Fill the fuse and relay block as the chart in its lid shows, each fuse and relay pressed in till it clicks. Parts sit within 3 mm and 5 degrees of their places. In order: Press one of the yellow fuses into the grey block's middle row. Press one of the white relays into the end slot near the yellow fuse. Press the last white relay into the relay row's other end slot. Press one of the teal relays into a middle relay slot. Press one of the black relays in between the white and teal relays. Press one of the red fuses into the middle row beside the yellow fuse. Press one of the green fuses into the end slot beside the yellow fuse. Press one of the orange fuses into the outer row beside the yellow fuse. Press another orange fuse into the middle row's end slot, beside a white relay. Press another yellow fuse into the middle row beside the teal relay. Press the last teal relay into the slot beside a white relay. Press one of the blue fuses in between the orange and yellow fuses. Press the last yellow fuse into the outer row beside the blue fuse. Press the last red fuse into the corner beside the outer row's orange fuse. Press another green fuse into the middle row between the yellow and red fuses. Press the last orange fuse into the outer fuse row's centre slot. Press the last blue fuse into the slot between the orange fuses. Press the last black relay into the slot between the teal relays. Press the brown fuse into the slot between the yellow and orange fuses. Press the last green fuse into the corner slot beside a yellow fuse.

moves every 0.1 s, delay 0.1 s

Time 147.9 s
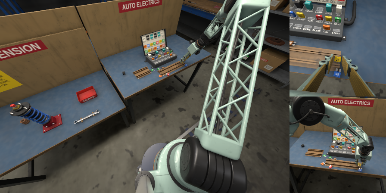C555 R613671500477591533584501554038e600520385

hold
hold
R499500500
R499501500500500500480
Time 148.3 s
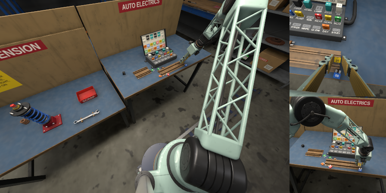C555 R612673500477591534584501554038e599521386

hold
hold
hold
hold
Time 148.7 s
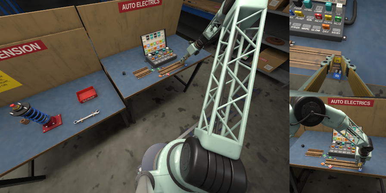C555 R612673500477591534584501554029e599521386

hold
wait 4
R501499500
hold
hold
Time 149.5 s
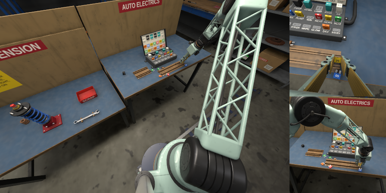C555 R612673500477591534584501554028e599521386

hold
R500495499
R500491499
R500486500
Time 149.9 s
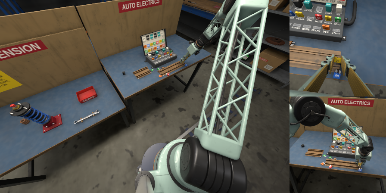C555 R612671500477591534584501554028e599521385

R500485500
R495479499502499503500
R488477498503498506500
R477479495504495511500
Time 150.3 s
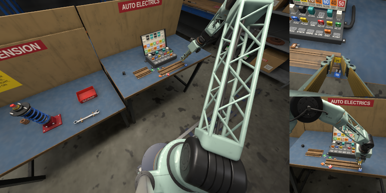C555 R611664500475590535584502555028e599517383

R467482495506493517500
R461486494509492521500
R460490494511492522500
R460494493512494522500
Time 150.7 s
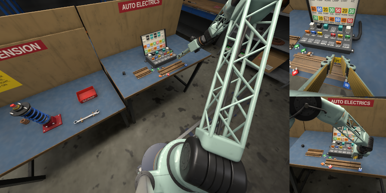C555 R597657498454579540577513562028e601513380

R460495493513496522500
R460496494515498522500
R460498494517500521500
R458500493518502519500
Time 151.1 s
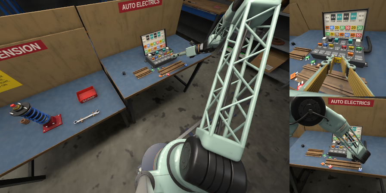C555 R579655495434555551570520569028e605518381

R456501493518505516500
R455503493518508513500
R454505493519510509500
R457506493518512504500
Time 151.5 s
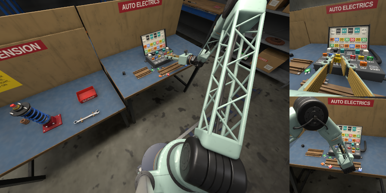C555 R561655492432526568573516567028e602525387

R461508493515512500500
R469509495512510497500
R477511496508507497500
R488507498504504498500
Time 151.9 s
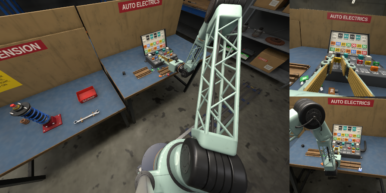C555 R546658490444512582583502556028e588532395

R496503499
R499500500500499500500
hold
hold
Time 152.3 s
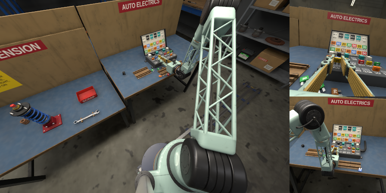C555 R544660489446511584584500554028e584534397

R500502500
R500505501
R500506501
R500505500
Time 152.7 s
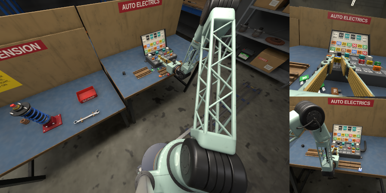C555 R544661490446511583584500554028e584535397

R500505500
R500507500
hold
hold
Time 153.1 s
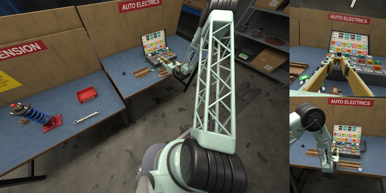C555 R544661490446509584584500554028e585538398

R499505500
R499503500
R499502501
hold
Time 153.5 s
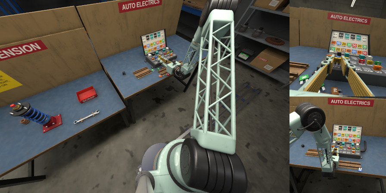C555 R544661490446510583584500554028e585537398

R498502502
hold
hold
hold
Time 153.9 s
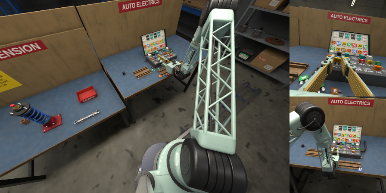C555 R544661490446510583584500554028e584536398

R500501500
R501500499
R501501498
R500502498
R500503499
R501502499
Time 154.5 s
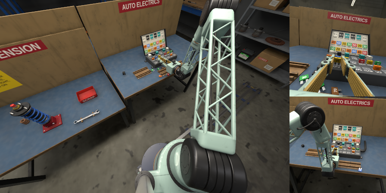C555 R544661490446510584584500554028e584536398

R501502498
R501502497
hold
hold
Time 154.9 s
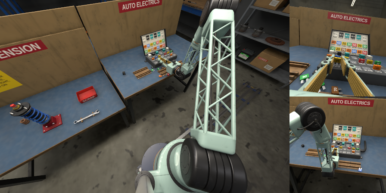C555 R544662489446510584584500554028e585537398

R501503499
R500505500
R500505500
hold
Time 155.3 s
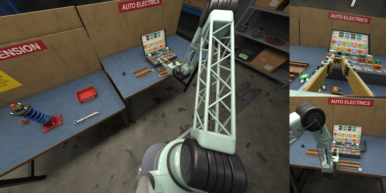C555 R544663489446510583584500555028e585538398

hold
R500505499
R500508499499501499500
R500513500498501499500
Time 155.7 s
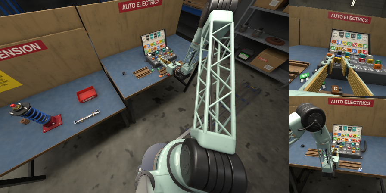C555 R544663490446510583584500555028e585538398

R500517500496501498500
R500517500
hold
R500506499498500499500
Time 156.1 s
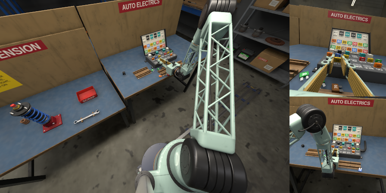C555 R544665490446510584584500554028e585540399

R500501499499500500500
R500500499
hold
hold
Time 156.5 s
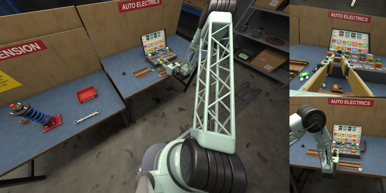C555 R544664490446511583584500554028e585539399

R501500499500500500510
R501500499500500500505
hold
R500500499
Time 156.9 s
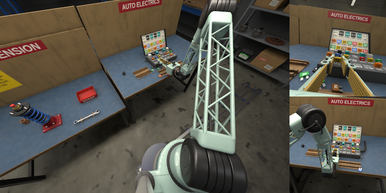C555 R544665489446511584584500554034e585539399

R501499497
R504497493
R507493489501498497500
R508490488503495492500
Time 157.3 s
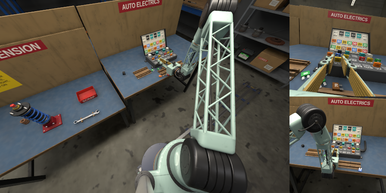C555 R545664488446511584584500554033e585538398

R508491487505491485500
R508495485507486478500
R509497484509482474505
R510498484511480472500
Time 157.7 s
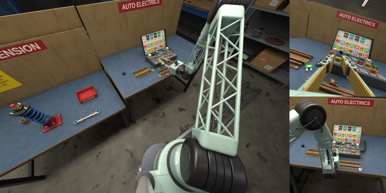C555 R548661482440517578575479562033e592531393

R509500485512479471500
R508501485512479471500
R507502486513479472500
R507502487513478473500
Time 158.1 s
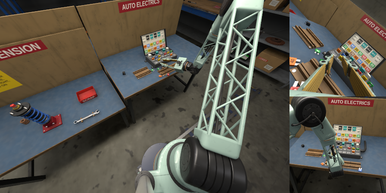C555 R551661475430531564539442572038e598522386

R507503487513478473500
R507502487513477473500
R506503487513477473500
R506503489513476474500
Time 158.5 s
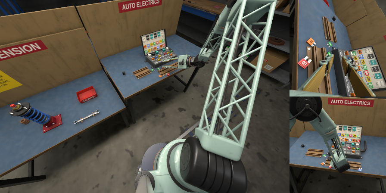C555 R554662470427548549490422562038e599514382

R506503488513476475500
R507503489513475475500
R506504488513474476500
R505504488512474476500
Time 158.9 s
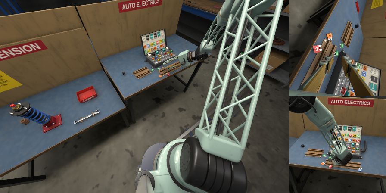C555 R557663464433565536444424533038e594506378

R505504488512473476500
R505504488512472477500
R506505489511472478500
R505505489510471478500
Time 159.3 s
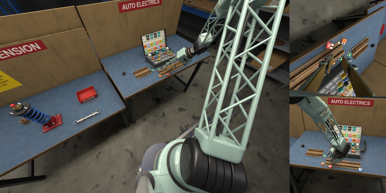C555 R560665459445580526416446490038e587499375

R505504488510470478500
R506505488509469479500
R505507488509468479500
R505507489508467480500
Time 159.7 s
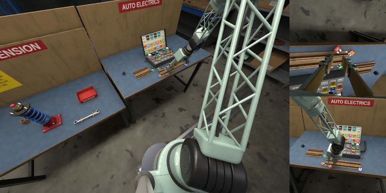C555 R563667455462590519419477446038e579494373

R504506488507468481500
R505508489506470482500
R503508490505473485500
R503508493503479489500
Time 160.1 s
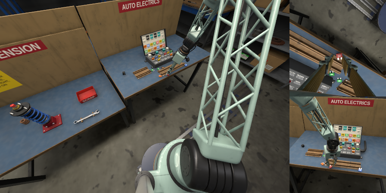C555 R565670450479596516451504413038e571490372

R502507495502486493500
R500504498
hold
hold
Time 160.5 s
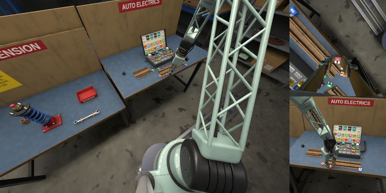C555 R566672448486598516472512405038e568490372

R500505500499500500500
R500508500
R500509501
R500506500500500501500
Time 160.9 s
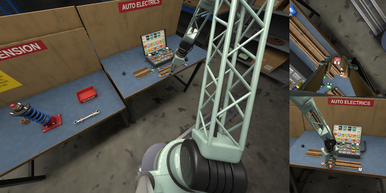C555 R566674448486598515472511405038e568491373

hold
R500501500
hold
hold
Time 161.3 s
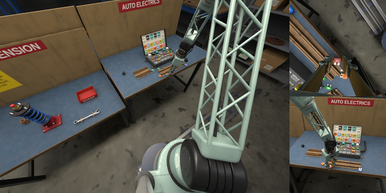C555 R566675448485598515472510405038e569493374

R500501500500500500480
hold
R500500500
hold
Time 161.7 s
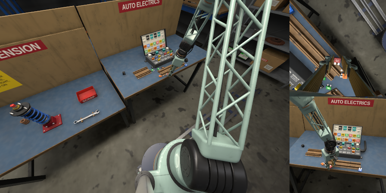C555 R566676448485598515472511405030e569493374

hold
hold
hold
hold
R500497500
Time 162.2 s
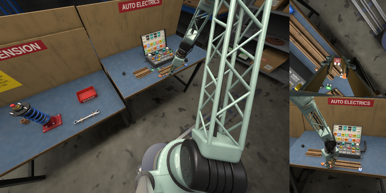C555 R566675448485598515472511405028e569493374

R501492500
R501482500500502501500
R502473503501506502500
R505463509501516506500
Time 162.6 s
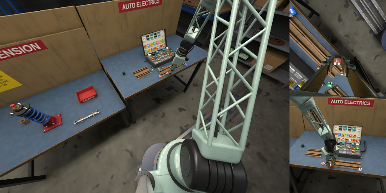C555 R566670448484597516470511405028e569490372

R507459516502525510500
R508463521502531514500
R509470524503534516500
R509477525502534518500
